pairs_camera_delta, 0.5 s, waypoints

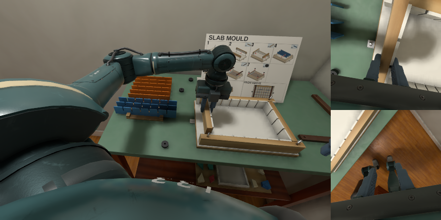R 368 97 288, 0 70 71, 77 46 -45, 41. L 165 -4 555, 0 70 72, 100 7 -7, 22. Base. Head 40 46. Camera 484, 0 -70 -72

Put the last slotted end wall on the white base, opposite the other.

R: position x=+0 y=+0 z=+0 rotation rx=+0.0 ry=+0.0 rz=-0.1 | L: position x=-2 y=+25 z=+26 rotation rx=+0.0 ry=+0.0 rz=+0.0 grip=-22
